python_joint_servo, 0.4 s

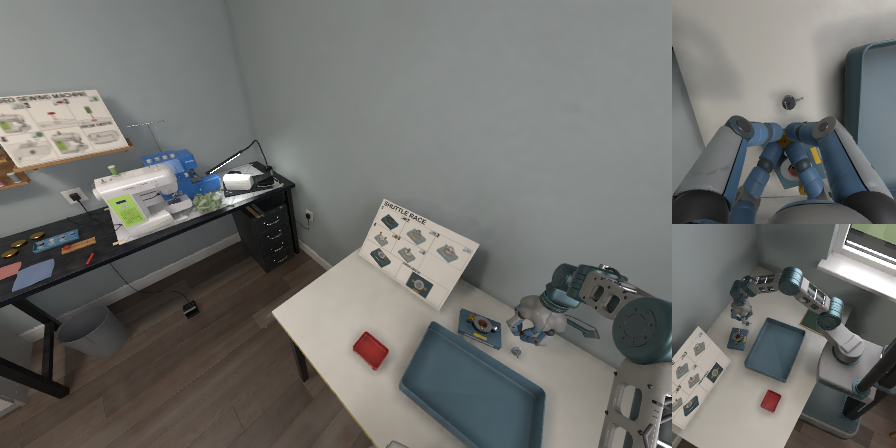R joints 25 -36 45 82 0 53 -118, 663 12 848, 0 0 -100, -62 79 0, 12, tips 0 -15 157, 15 0 158, 0 16 157, -16 0 157. Torso joints 581. Base. Camera 4 221 1565, 58 53 -62, 67 -74 0
arm.servo_j([0.444, -0.627, 0.780, 1.439, 0.002, 0.922, -2.056])
arm.gripper.move(0.012)
arm.move_thumb(0.000, -0.015, 0.157)
arm.move_index(0.015, 0.000, 0.158)
arm.move_middle(0.000, 0.016, 0.157)
arm.move_ring(-0.016, 0.000, 0.157)
torso.move(0.581)
base.move(0.000, 0.000, 0.000)

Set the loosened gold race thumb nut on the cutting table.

arm.servo_j([0.439, -0.500, 0.780, 1.471, 0.002, 0.889, -1.497])
arm.gripper.move(0.000)
arm.move_thumb(0.000, -0.005, 0.152)
arm.move_index(-0.003, 0.000, 0.148)
arm.move_middle(0.000, 0.000, 0.148)
arm.move_ring(0.002, 0.000, 0.147)
